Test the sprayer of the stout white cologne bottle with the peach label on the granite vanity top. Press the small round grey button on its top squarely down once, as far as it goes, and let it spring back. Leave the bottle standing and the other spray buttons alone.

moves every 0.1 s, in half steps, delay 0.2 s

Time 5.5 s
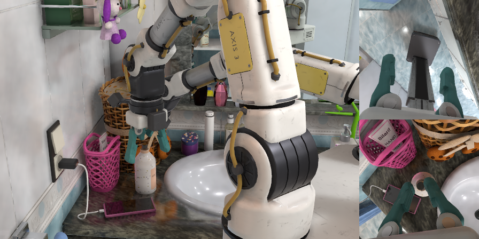C520 R475625559459584536566500575029e552552492 L485598462500600500578500563072e522500409

R576474434
R565484445
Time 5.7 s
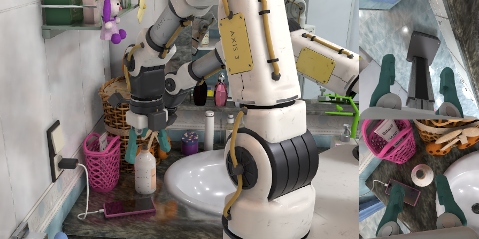C520 R479622555459583536566500575050e555539490 L485598462500600500578500563072e522500409

R548492459
R527496477
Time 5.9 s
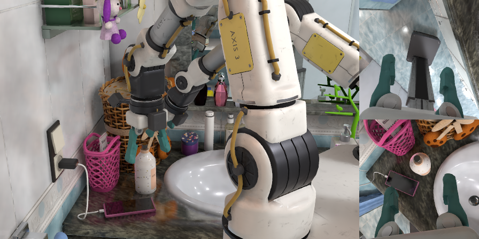C520 R488618547458583536566500575072e559529486 L485598462500600500578500563072e522500409

hold
hold
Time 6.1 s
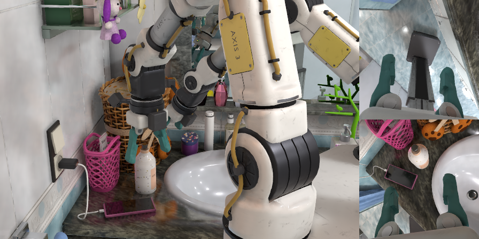C520 R493617543458584536566500575072e561525484 L485598462500600500578500563072e522500409

hold
hold
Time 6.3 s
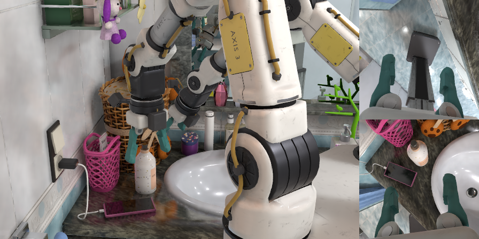C520 R494617542459584536566500575072e562524484 L485598462500600500578500563072e522500409

hold
hold
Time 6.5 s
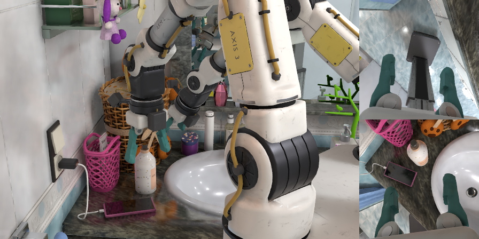C520 R494617542459584536566500575072e562524484 L485598462500600500578500563072e522500409

hold
hold
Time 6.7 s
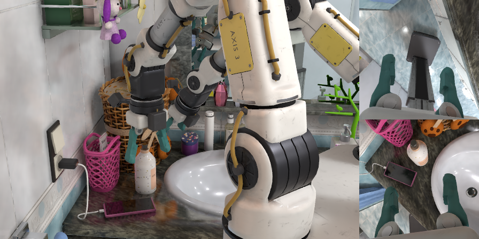C520 R494617542459584536566500575072e562524484 L485598462500600500578500563072e522500409

hold
hold
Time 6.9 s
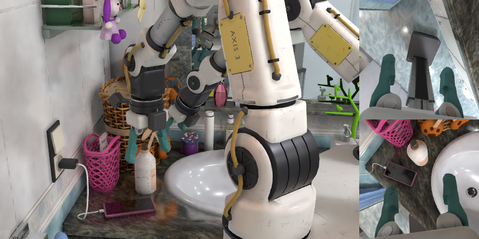C520 R494617542459584536566500575072e562524484 L485598462500600500578500563072e522500409

hold
hold
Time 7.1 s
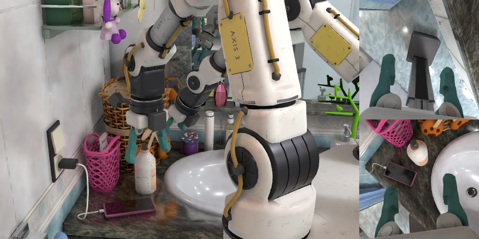C520 R494617542459584536566500575072e562524484 L485598462500600500578500563072e522500409

done
